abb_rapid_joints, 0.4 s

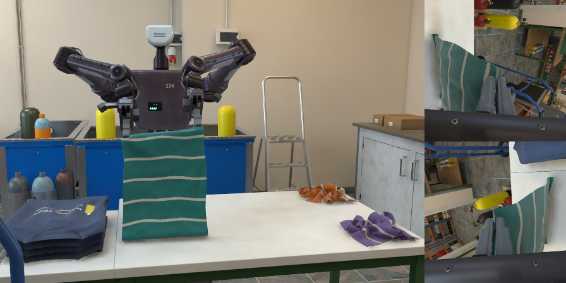R joints 122 34 -120 99 -51 -22 62, 674 -148 1132, 78 0 -63, -63 0 -78, 3. L joints 128 23 -122 95 -53 -16 71, 674 92 1165, 78 -1 -62, 62 0 78, 2. Torso joints 757. Base. Camera 2176 -100 1349, -97 16 -16, 16 99 0
T_ROB_R: MoveAbsJ [121.9,34.2,-119.8,99.2,-51.4,-22.0,61.8], vmax, fine, tool0;
T_ROB_R: g_MoveTo 2.6;
T_ROB_L: MoveAbsJ [127.8,23.1,-122.1,95.4,-53.1,-15.8,70.7], vmax, fine, tool0;
T_ROB_L: g_MoveTo 2.2;
Set_torso [757.2];
Set_base [0.0,0.0,0.0];

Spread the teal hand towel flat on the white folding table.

T_ROB_R: MoveAbsJ [121.7,37.5,-120.3,109.2,-54.8,-24.5,67.5], vmax, fine, tool0;
T_ROB_R: g_MoveTo 0.0;
T_ROB_L: MoveAbsJ [128.6,25.0,-122.6,105.5,-56.3,-17.4,77.3], vmax, fine, tool0;
T_ROB_L: g_MoveTo 0.7;
